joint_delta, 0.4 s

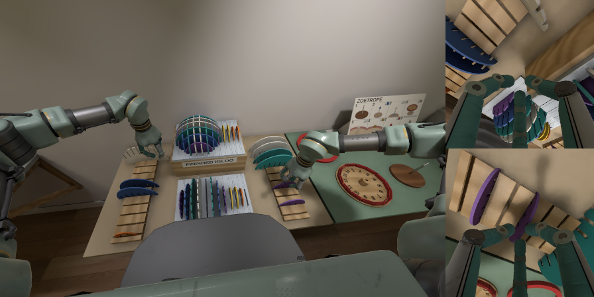R joints 96 62 -128 117 -123 70 -141, 389 -341 91, 0 0 -100, 100 0 0, 19, tips 0 -17 146, 15 9 146, -15 9 146. L joints 89 39 -100 89 -119 95 9, 543 227 177, -1 0 -100, 97 -23 -1, 19, tips 0 17 147, 15 -9 146, -15 -8 147. Torso joints 448. Base. Camera 104 -10 681, 65 -7 -75, -11 -99 0

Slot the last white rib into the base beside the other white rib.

R500500500500500500500501t500500500i500500500m500500500 L490480495212544496353500t500500500i500500500m500500500
